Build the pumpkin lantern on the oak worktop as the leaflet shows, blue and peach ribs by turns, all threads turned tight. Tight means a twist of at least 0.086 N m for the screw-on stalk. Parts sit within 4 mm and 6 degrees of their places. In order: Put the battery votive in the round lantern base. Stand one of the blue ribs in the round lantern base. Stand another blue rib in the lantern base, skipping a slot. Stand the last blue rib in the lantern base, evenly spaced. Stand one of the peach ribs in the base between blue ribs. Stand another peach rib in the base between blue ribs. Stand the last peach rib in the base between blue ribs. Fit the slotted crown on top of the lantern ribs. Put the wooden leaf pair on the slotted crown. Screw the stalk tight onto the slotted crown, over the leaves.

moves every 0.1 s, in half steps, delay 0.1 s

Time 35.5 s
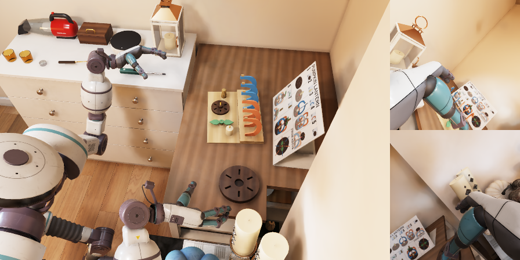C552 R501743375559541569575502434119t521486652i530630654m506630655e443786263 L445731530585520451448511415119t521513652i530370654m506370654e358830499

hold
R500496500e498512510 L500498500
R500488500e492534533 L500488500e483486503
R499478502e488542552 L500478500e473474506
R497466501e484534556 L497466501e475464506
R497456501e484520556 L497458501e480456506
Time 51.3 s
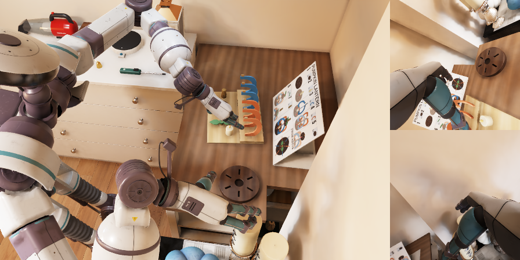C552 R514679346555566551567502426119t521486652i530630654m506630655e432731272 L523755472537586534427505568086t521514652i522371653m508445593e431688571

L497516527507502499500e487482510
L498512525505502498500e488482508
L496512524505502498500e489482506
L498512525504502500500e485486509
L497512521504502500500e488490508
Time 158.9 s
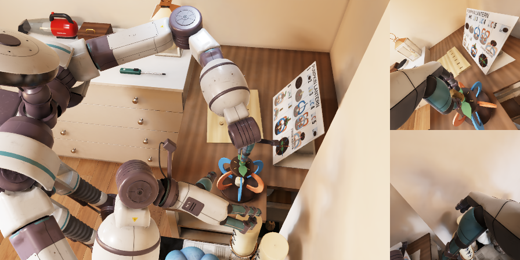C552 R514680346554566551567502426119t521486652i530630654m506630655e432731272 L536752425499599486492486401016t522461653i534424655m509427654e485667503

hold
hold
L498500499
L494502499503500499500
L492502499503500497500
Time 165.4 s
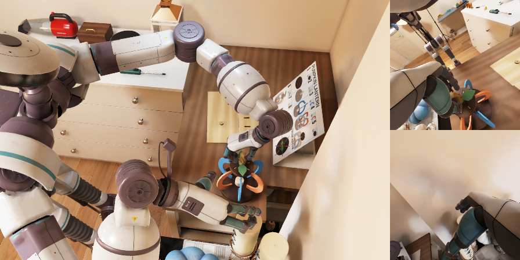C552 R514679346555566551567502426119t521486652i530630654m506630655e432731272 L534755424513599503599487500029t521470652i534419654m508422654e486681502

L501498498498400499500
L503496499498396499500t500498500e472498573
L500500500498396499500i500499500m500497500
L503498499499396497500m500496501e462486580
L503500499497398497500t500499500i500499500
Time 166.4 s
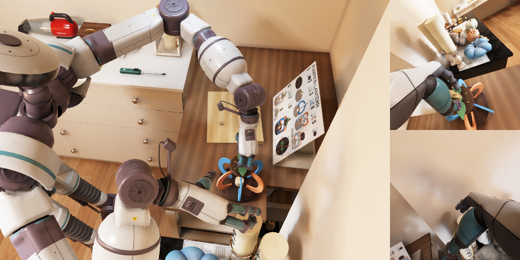C552 R514679346554566552567502426119t521486652i530630654m506630655e432731272 L534755424496599514481485597029t521467653i534418654m509418654e472673532

L502502501499432497500e488450508
L502500501499434497500
L501500503501434498500e493484506
L501498503501432498500e495532515
L501500503501426498500e503572512
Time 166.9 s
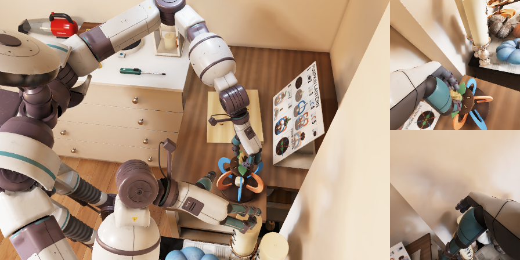C552 R514679346555566552567502426119t521486652i530630654m506630655e432731272 L534755424489599509427486567029t521467653i534418654m509417655e470662533

L503502503501422498500e508562501
L503500503501416498500
L502496501503410499500
L498502499503404499500e533496447
L499500502503400499500
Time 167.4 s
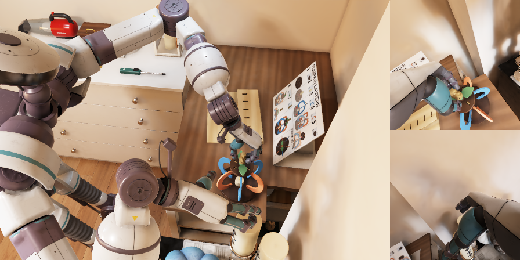C552 R514680346554566551567502426119t521486652i530630654m506630655e432731272 L534755424485599499401485498029t521467653i534417654m509417655e472673532

L500498504504398500500i499500500e537498431
L498500504504396502500t500501500
L497500501504398500500t500497500m500504500e534510428
L497502501504402500500t500496500m500505500
L498498499504420502500m500505500e523514444
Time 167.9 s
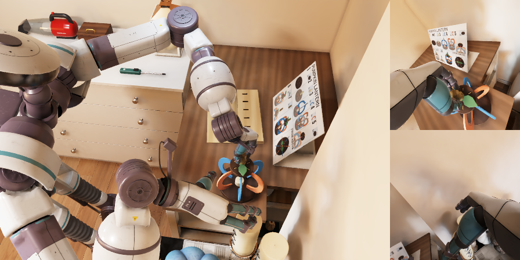C552 R514680346554566551567502426119t521486652i530630654m506630655e432731272 L534755425493599488443486419027t522466653i533417654m509419655e481675516

L497500501504444502500t500497500m500505500e514500458
L497498501504468502500t500502500m500505500e508488473
L497500501502486501500m500505500
Lm500505500
Lm500505500
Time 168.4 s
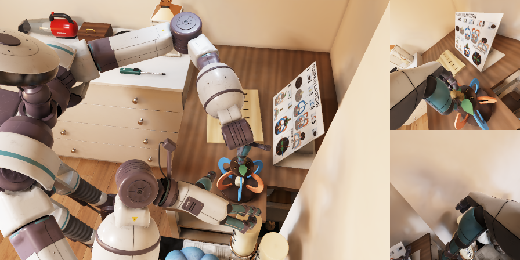C552 R514680346554566551567502426119t521486652i530630654m506630655e432731272 L534755425497599487476486404023t521465653i533417654m509427655e484675507

Lm500505500
Lm500506500
L501500498500510500500t500498500m500501499
L501500498500526500500t501495499i500502499m499501498
L502500501500550500500i500502500e490484526
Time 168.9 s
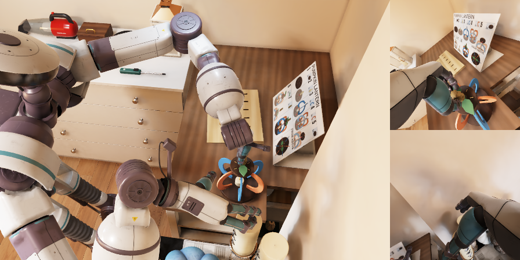C552 R514680346554566551567502426119t521486652i530630654m506630655e432731272 L534755424496599487471487405020t521465653i533417654m509433654e484675507

L504500500500574500500i500502500m500501500
L503498499498592499500t500496500i500502500m500502500e475478557
L501498498497602501500
L501498498498606499500t500495499i500503499e465492574
L501504498498606499500i500504499m500502499e463500573
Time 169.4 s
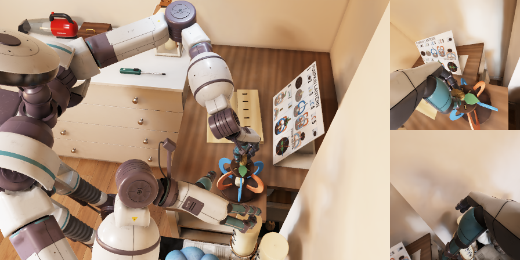C552 R514679346555566552567502426119t521486652i530630654m506630655e432731272 L534755424487599494414486451014t522461653i533418654m509434653e479671518

L502502496496604500500t501495498i500505499
L500500496496598500500t501494499e467492555
L499502497497592501500t501493499i499506499m500502500e473486541
L499500497497584501500m500502500
L499502497496578500500i499507499e485508524
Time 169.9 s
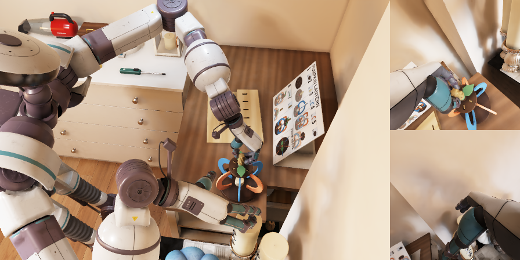C552 R514679346555566551567502426119t521486652i530630654m506630655e432731272 L534755424487599507409486538012t521459652i534419655m509436653e471669532

L498504499497574501500t502492498i499508498m500502499
L498504499497572501500i499509498
L498504499497572503500
L496504498498572504500e505550498
L496504498499574502500e511564490
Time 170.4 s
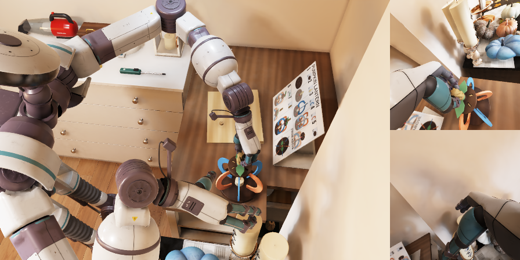C552 R514679346554566551567502426119t521486652i530630654m506630655e432731272 L534755424494599512453486587010t521459652i534419655m509438652e469673536

L496506498499576502500
L496506500499582502500
L496504500501588503500e527532453
L496506500501594503500
L496506500501600503500e537520431
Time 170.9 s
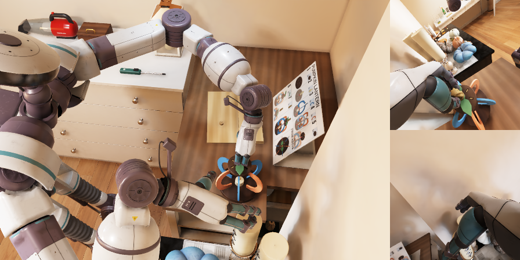C552 R514679346555566551567502426119t521486652i530630654m506630655e432731272 L534755424504599513525486596010t521459652i534420655m509438652e473685530

L495508502501606503500t504492498m500500501
L497506503503608503500e538504420
L497506503504608502500
L498506504504606502500e529494425
L498506504504604502500
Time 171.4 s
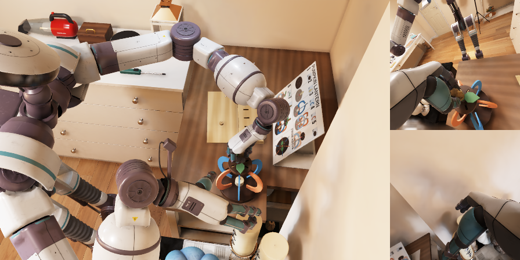C552 R514680346555566551567502426119t521486652i530630654m506630655e432731272 L534755424513599504593486534010t521460653i534420655m509439653e482688513

L498506504504600502500e518482445
L498506504502586501500e514470458
L498504504502564501500e508466473
L500504504502538501500t502495499i499504499e506472481
L501504503503516499500t500499500i500501500
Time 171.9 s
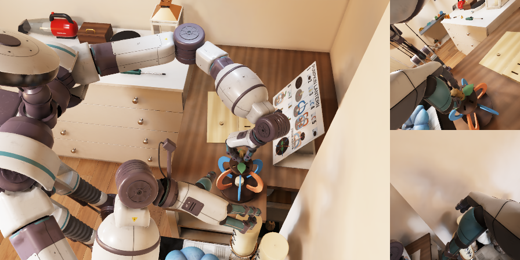C552 R514679346555566551567502426119t521486652i530630654m506630655e432731272 L534755424512599494591486461010t522460653i534420655m509438653e486683501

Lt500501500i500499500
L499504502502500501500m500499500
Lt500501500i500499500m500498500
Li500499500m500497500
Lt501504500i500495500m500494501
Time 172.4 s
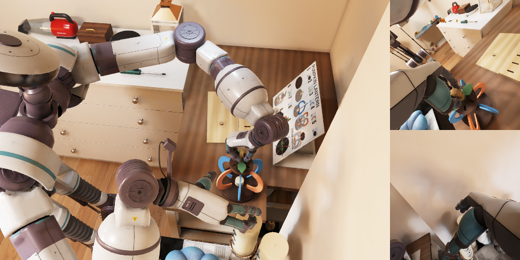C552 R514679346554566551567502426119t521486652i530630654m506630655e432731272 L534756424512599495590487458014t521462653i534418655m509438653e487681500

L500500500t501508500i500492500m500485501
Li500494500m500482501
Lt500503500i500499500m500483501
Li500503500m500492501
hold
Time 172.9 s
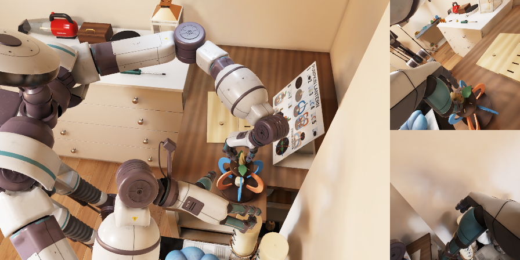C552 R514679346555566551567502426119t521486652i530630654m506630655e432731272 L534756424512599495590487458035t521470653i534412655m509417654e487681500

L500500500500494500500i500503500m500501500
L500500500500478500500i500503500
L500500500500456500500
L501502498500430500500e490510526
L501502498500410500500t500499500
